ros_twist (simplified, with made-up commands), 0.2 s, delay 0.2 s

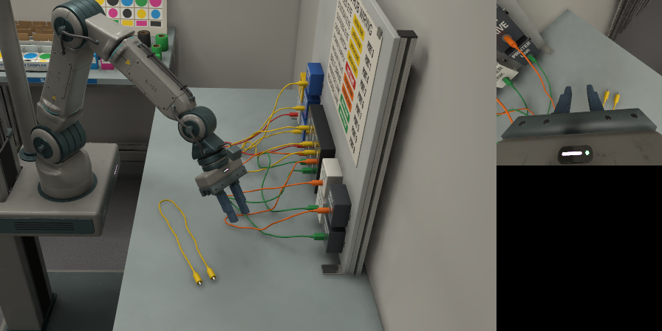R 541 -314 144, 43 -38 -82, -67 -74 -1, 29. Base. Camera 495 -1257 968, 5 81 -59, 100 -3 4

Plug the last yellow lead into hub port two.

twist: {linear: {x: -0.083, y: -0.075, z: -0.155}, angular: {x: 0.03, y: 0.03, z: -0.56}}
gripper: {position: 0.031}
cmd_vel: {linear: {x: 0.000, y: 0.000}, angular: {z: 0.00}}
